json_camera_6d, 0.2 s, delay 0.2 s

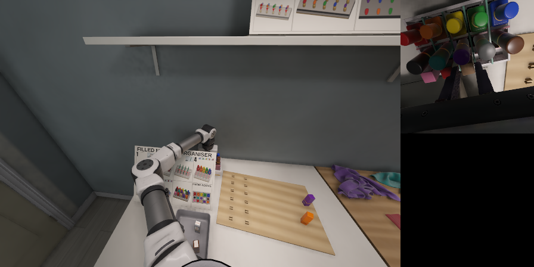R 43 174 825, 0 82 57, 99 7 -11, 27. Base. Camera 711, 0 -82 -57
{"arm": {"position": [0.043, 0.174, 0.825], "rotation": [0.129, -0.561, 0.817, 0.992, 0.070, -0.108], "gripper": 0.027}, "base": [0.000, 0.000, 0.000]}

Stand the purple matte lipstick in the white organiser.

{"arm": {"position": [0.083, 0.131, 0.787], "rotation": [0.120, -0.563, 0.818, 0.993, 0.064, -0.102], "gripper": 0.027}, "base": [0.000, 0.000, 0.000]}
